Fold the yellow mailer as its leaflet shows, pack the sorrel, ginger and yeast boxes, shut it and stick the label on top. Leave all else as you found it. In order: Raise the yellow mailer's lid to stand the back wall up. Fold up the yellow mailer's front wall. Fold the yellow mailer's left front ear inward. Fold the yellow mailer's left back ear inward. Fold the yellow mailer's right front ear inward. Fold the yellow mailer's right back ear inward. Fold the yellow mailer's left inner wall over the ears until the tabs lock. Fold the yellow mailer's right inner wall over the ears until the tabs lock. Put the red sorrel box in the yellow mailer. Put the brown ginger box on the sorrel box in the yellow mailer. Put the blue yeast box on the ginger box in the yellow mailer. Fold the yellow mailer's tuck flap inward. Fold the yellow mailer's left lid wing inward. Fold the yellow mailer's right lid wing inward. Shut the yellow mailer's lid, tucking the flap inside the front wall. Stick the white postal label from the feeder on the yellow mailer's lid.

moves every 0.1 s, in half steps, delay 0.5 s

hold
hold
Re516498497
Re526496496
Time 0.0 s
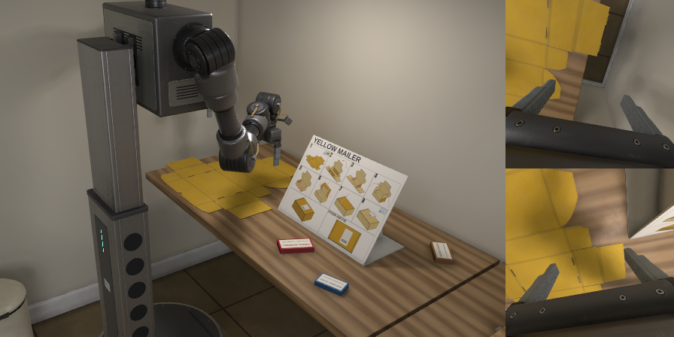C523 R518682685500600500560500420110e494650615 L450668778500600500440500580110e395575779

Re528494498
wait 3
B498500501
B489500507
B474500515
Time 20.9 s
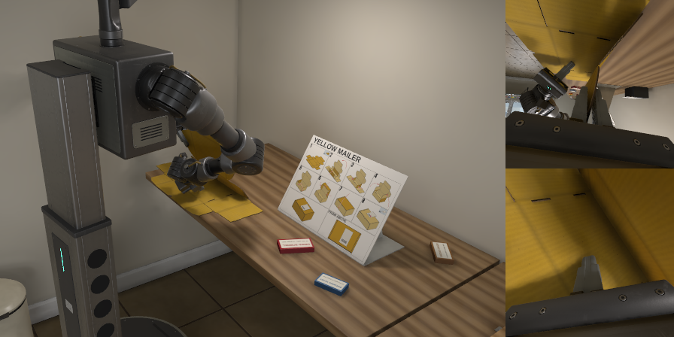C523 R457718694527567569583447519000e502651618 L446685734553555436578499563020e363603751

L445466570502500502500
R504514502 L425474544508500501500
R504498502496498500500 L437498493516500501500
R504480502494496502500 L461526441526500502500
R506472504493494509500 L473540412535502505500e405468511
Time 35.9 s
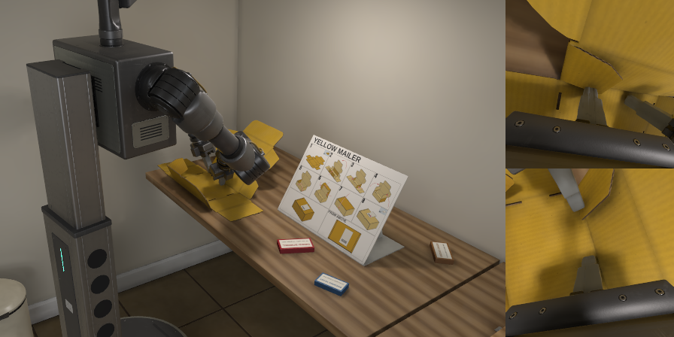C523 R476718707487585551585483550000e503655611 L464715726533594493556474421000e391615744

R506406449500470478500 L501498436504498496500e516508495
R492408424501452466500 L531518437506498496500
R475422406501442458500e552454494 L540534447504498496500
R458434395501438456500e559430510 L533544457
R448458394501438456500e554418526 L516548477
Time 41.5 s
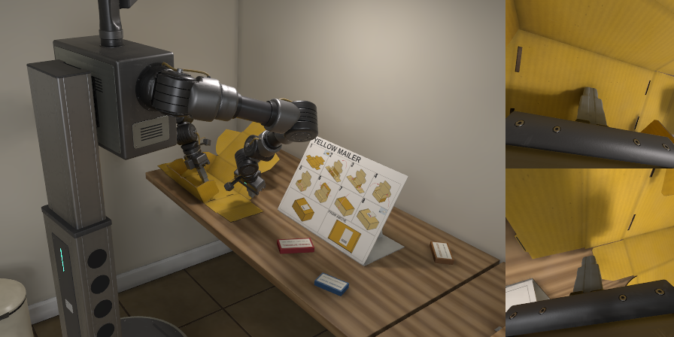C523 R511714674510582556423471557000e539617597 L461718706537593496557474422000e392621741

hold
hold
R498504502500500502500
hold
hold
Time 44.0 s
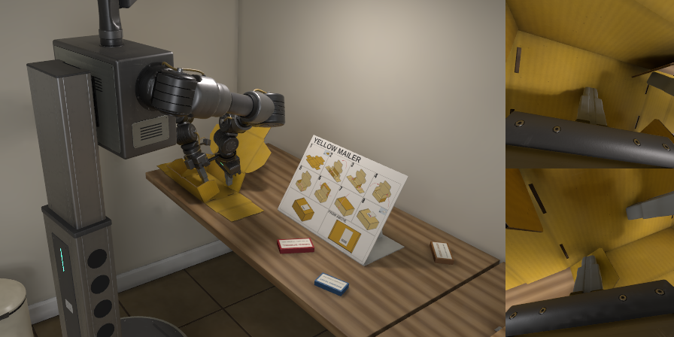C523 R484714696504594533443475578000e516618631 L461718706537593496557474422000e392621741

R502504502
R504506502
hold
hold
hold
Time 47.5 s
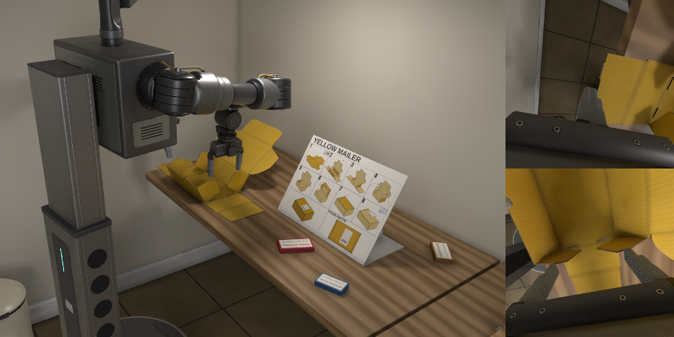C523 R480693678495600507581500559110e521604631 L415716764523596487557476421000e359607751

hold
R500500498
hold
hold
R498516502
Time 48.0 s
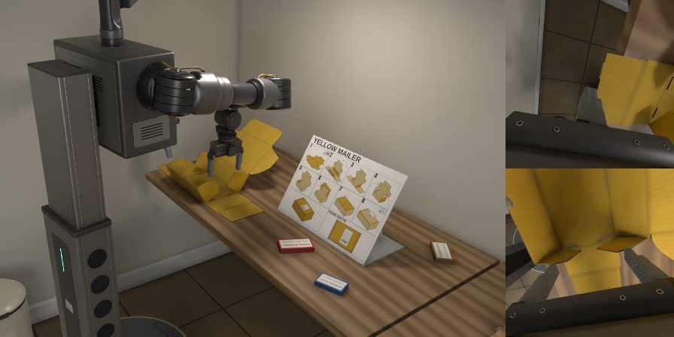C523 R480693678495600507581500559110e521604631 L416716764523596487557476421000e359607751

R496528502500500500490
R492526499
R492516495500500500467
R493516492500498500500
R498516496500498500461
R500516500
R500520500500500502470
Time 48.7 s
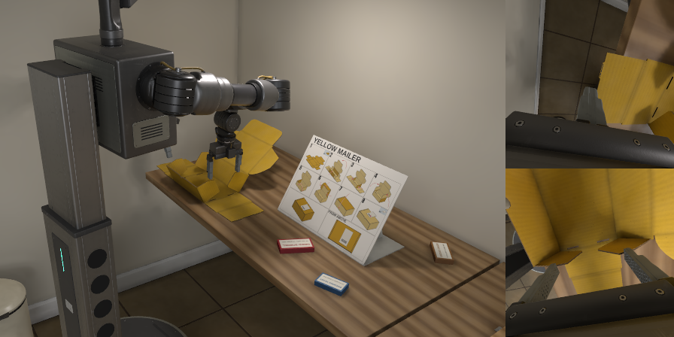C523 R479697679495600507581500559109e520606631 L416716764523597487557476421000e359607751

R500522500
R500524500498500500477 L500504500498500500500
R500528500 L498530498494500496500
R500528500 L496552494489498493500
L501544488491498493500
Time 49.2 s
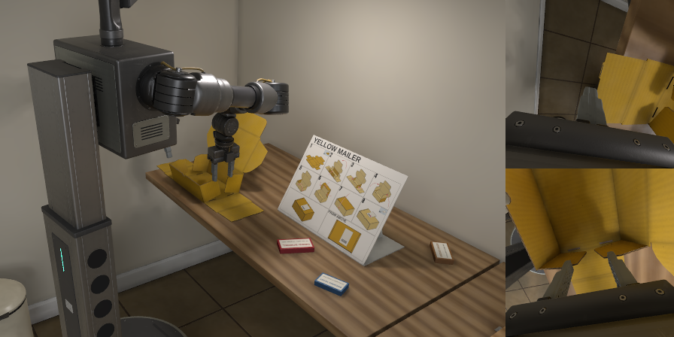C523 R478700678495600508580500559040e520609631 L416716764523597487557476421000e359607751

L513516483
L515488487
R502520498500500500500 L510470493
R502518498 L510458493496500496500
R502516500 L513456487493498492500
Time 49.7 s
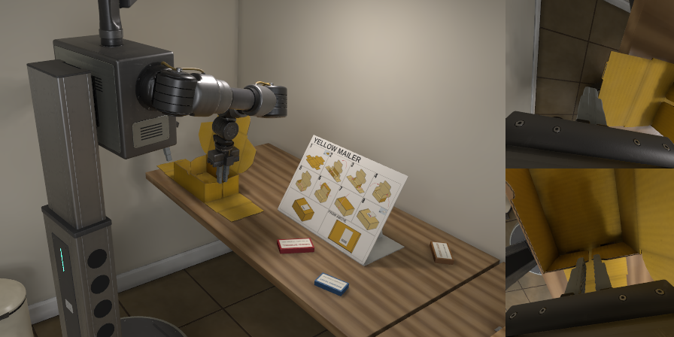C523 R478703678495600507580500559014e519611631 L415722763526595482557471423000e360612749

R502514500 L520458478489498485500
R502512498 L524460472484498479500
L520474476489498485500
hold
L506500494498500498500
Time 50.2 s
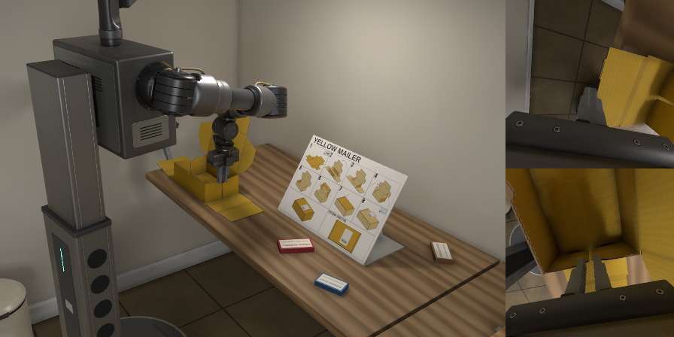C523 R478703678495600508580500560014e519611631 L417717760528594481556468424000e356608750

hold
hold
R502510496498500500515
R502508496
R502506498
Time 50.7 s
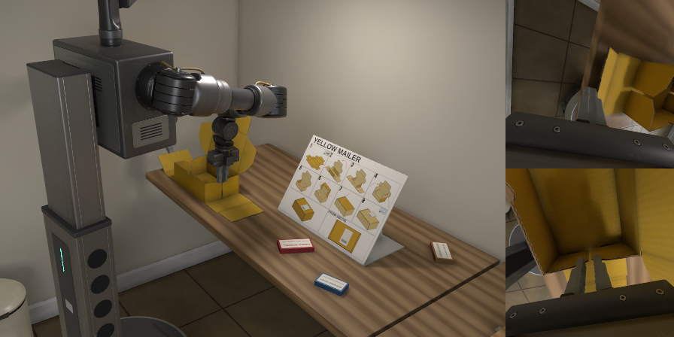C523 R478703678495600508580500560015e519611631 L420710756538589475554457428000e351607750

R502506498 L506498496500500498510
L517480481497498492509
L529458466495494484540
L533444459499492482534
L529442462505492484540
L533446457509492485535e466480497
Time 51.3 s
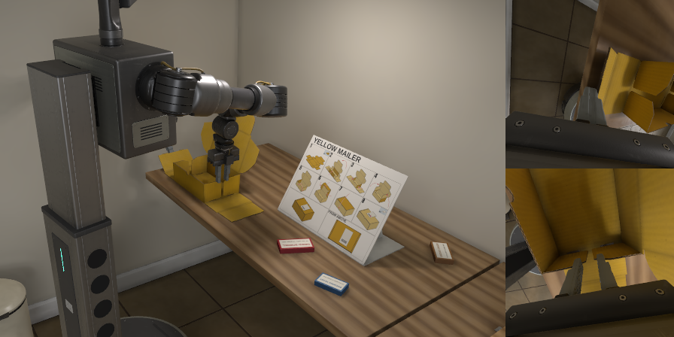C523 R478701678495600508580500559028e519610631 L420710756538589475553456428000e351607750

R500514496 L537454453509490485500
L542466449509490485500
L544478446509492487510
L548492444507492489500
R500514498500500500491 L550502444507492489500
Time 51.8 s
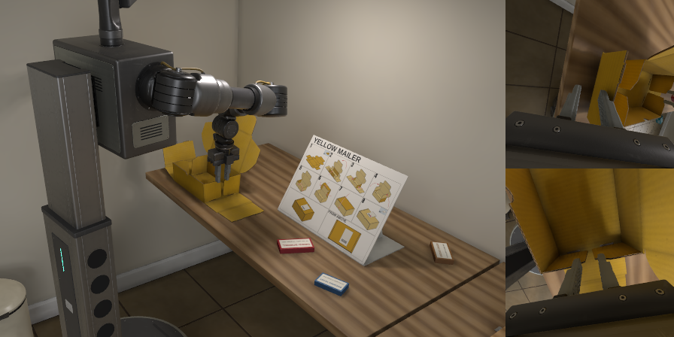C523 R478701678495600507580500559028e519610631 L426698748551583478552450430044e341604749

R502516498 L550514442505494492500
L548522444505496492500
R502512498 L541532455506496494500
R500514498498500500500 L533540465504498498497e542536497
L527550482506500504500e548530498
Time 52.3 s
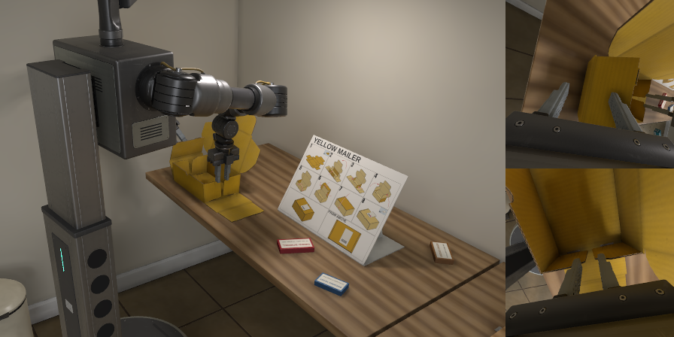C523 R478701678495600508580500559028e519610631 L437691734561578489552450430068e341607748

L520556498515500511469
L515558515532500524500
L514558519545500535460
L504548528553500542490
L496534532555500542485
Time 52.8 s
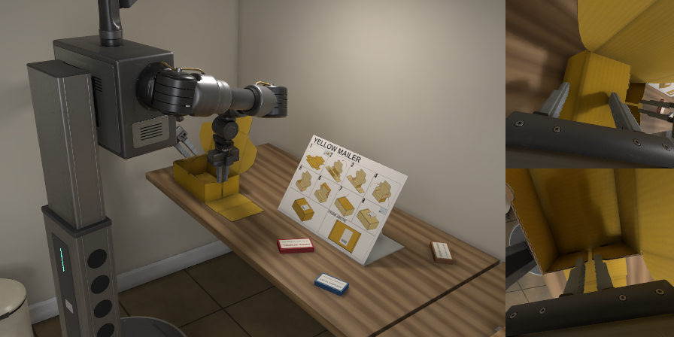C523 R478702678495600508580500559017e519611631 L447698722566575495552451430065e352616748

L493528535538500529500
L494516529517500513500
hold
L490514523
L492522521
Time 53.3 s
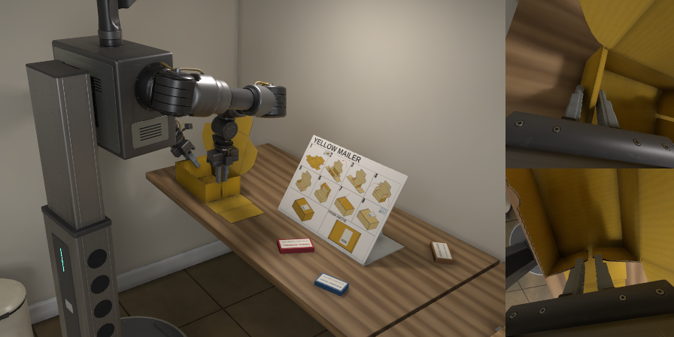C523 R477702678495600508580500559018e519611631 L449709726545586523559491420027e375619746

L493530519
L493538517
L493544517
L493552517
L493554517
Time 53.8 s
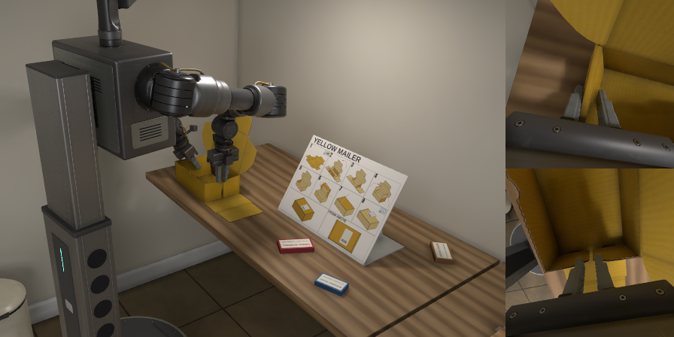C523 R477702678494600507580500559019e519611631 L449710728541586531558502419023e377619746

L491544517
hold
L491528517
L491520517e522504494
L491518517
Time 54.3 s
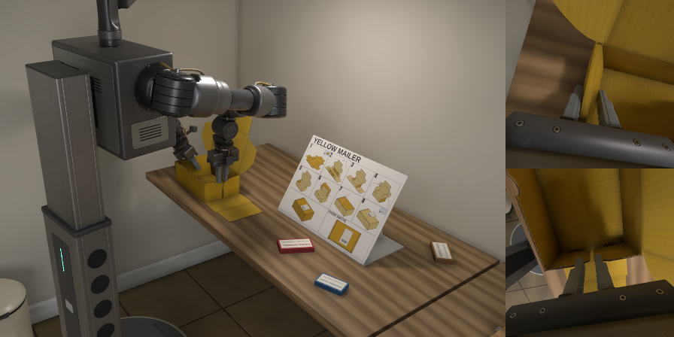C523 R477702678494600507580501560019e519611631 L450712728541586530558501418025e377621746

hold
L491516517
hold
hold
L499510514507498512510
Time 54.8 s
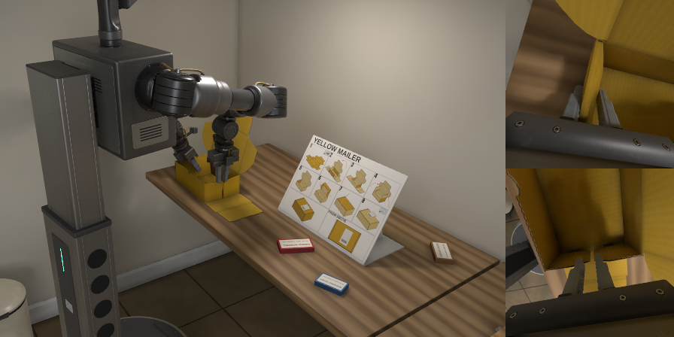C523 R477702678494600507580501560019e519611631 L450712728541586530558501418025e378620746

R504516502 L505504512507500512507
L513498509505500512500
L518492505503502510500
L514498501497502512504
L506510500493500517500
L504516500489498517500
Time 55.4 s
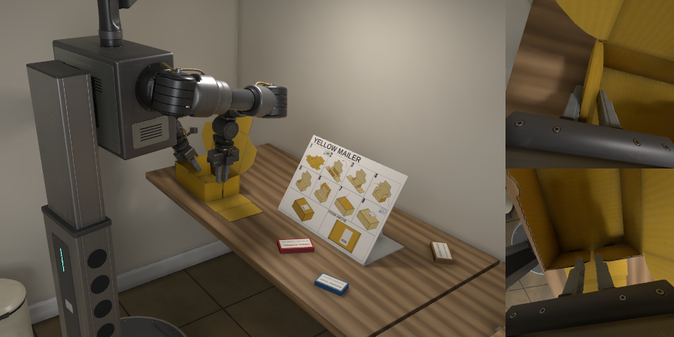C523 R477702678494600507580501560019e519611631 L449713728540587530557502418033e379620745

L502516502489498517491
L500510504
L498506506496500504490
L496502506500500502490
L495502510502498502490
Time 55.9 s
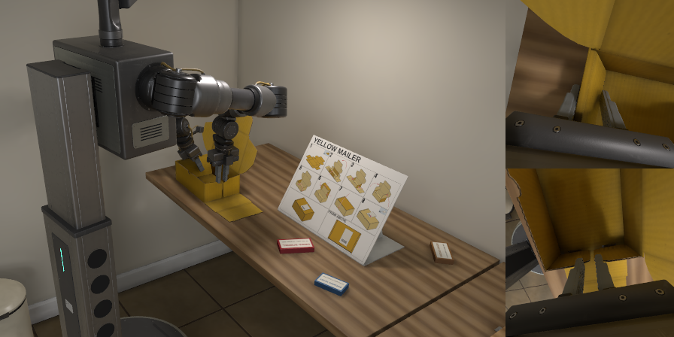C523 R477702678494600507580501560019e519611631 L452713728530592527556506417037e387618744

L493502513502498504490
L491502515502500504490
L493502515504500504490
L493504513506498506490
L495504510506498506500
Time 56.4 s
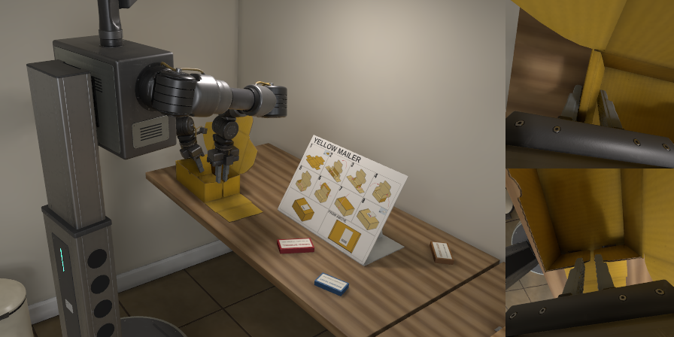C523 R477702678494600507580501560019e519611631 L452713729527594523556504417025e388618744

hold
hold
hold
L495506510504498504492
hold
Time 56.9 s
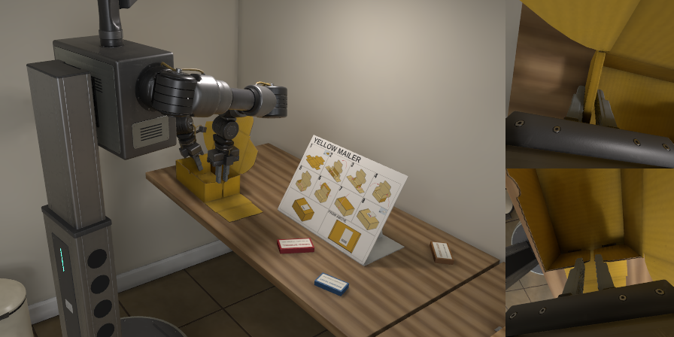C523 R477702678494600507580501560019e519611631 L451713730527594522556503417017e386617745

hold
L502512504504500504495
L504522504504500504495
L504528504504500504495
L502534504
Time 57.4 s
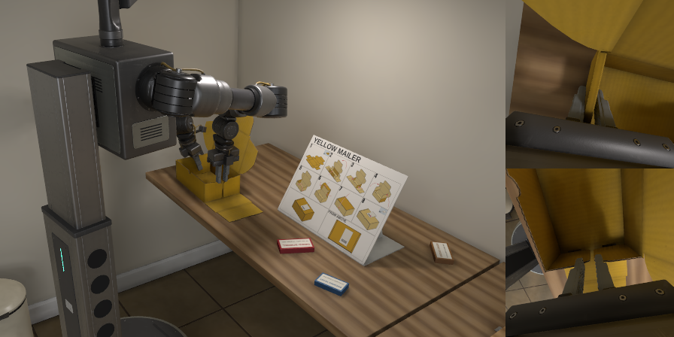C523 R477702678494600507580501560019e519611631 L451713730527594522556504417010e386617745

L502542504
L502546502506498506509
L502538502
L502534502507498508490
L502528502
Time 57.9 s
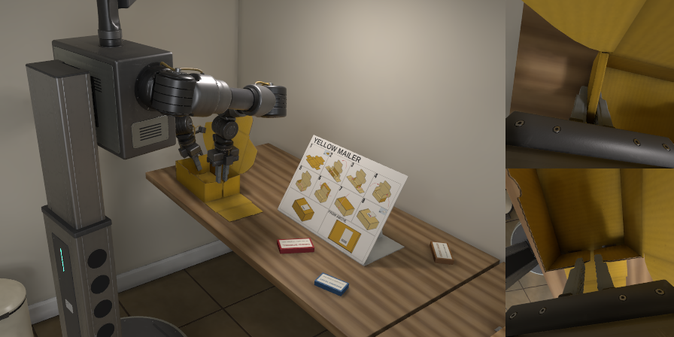C523 R477702678494600507580500559018e519611631 L451714731528594521555503417010e385618745

L504524502508498499497
L504516504508498499500
L504508504
L504506504
hold
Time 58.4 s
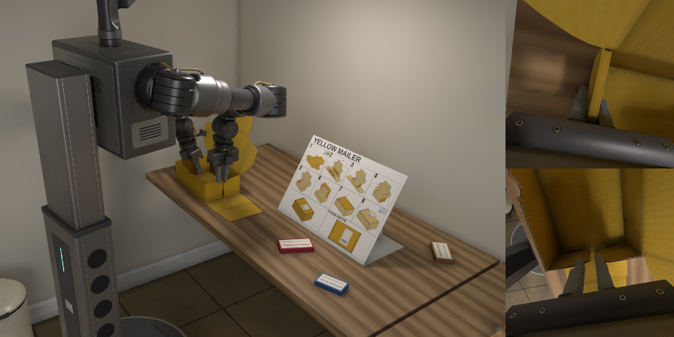C523 R477702678494600507580501559019e519611631 L451717731525595520555504416011e387619744

hold
hold
hold
R513488489 L506508502
R522464474500496498500 L506510502
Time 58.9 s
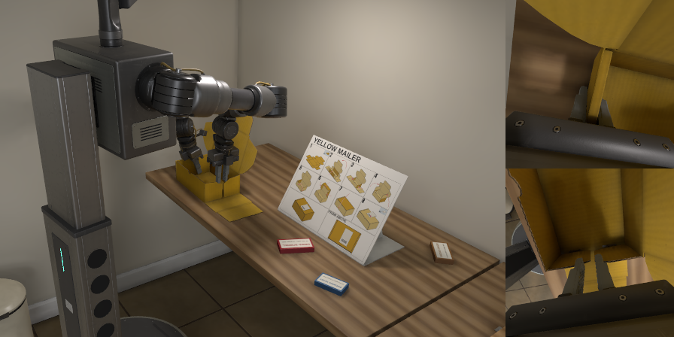C523 R477702678494600507580501560019e519611631 L450717731525595520555504417011e387619744

R531464458502478496500e538462471
R540486441500456494500 L504512504
R543506436499438490500
R544514440497428490481
R542518443497424490500
R542518443497424490500
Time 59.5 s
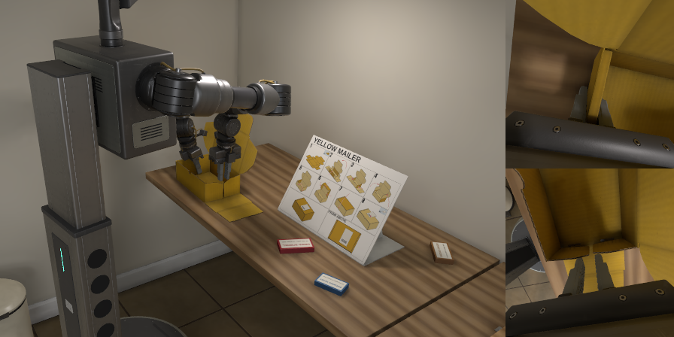C523 R481697673495600507577500564019e524606628 L451717731525595520555504416011e387619744

R542518441497424490500
R544518440497424488500e525486466
R544518440497422488500
R542518443497424490500
R538520447497430490500
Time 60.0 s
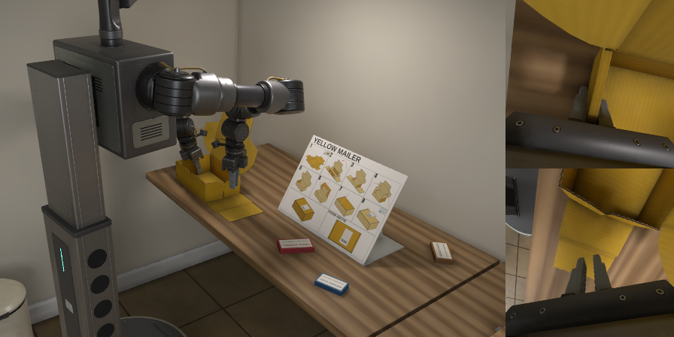C523 R491700657500600504525496597000e532603618 L451717731525595520555504416011e387619744

R533526455499438492500
R522550472500460494500
R509570491e493546492
R502554500
R500522504
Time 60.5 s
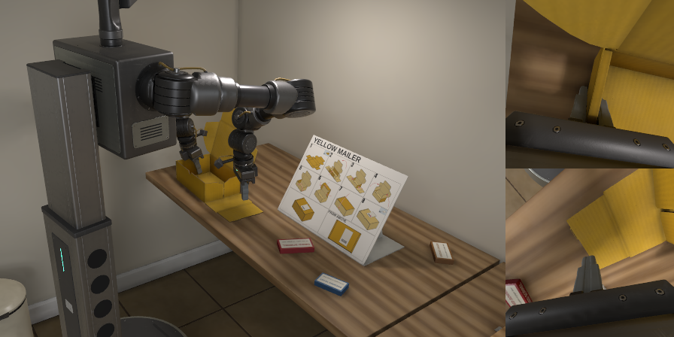C523 R502704642507600505459499591000e538602608 L451717731525595520555504416011e387619744

hold
hold
hold
hold
hold
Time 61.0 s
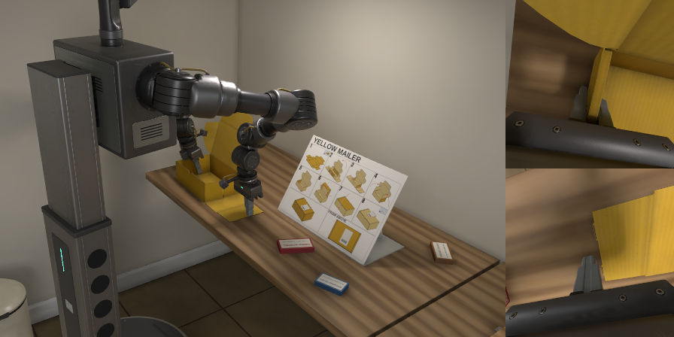C523 R504715639509599506444500583000e538609605 L451717731525595520555504416011e387619744

R502502504
hold
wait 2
R502512500
R502522500
R502528500
